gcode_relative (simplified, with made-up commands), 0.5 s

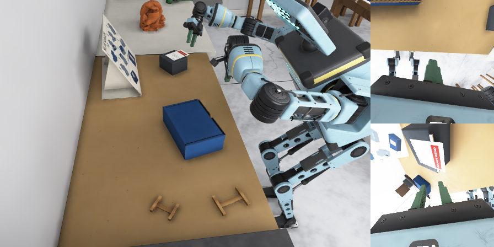R 569 -465 140, 28 76 -59, -55 -37 -75, 30. L 443 -49 168, 1 -34 -94, 2 -94 35, 0. Base. Camera 722 1010 841, -7 -75 -66, -100 7 3

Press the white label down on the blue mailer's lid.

T1 G91 G1 X-8.7 Y-52.4 Z0.6 A-4.3 B-15.8 C8.8 S30.4
T2 G91 G1 X0.0 Y0.0 Z0.0 A0.0 B0.0 C0.0 S0.4
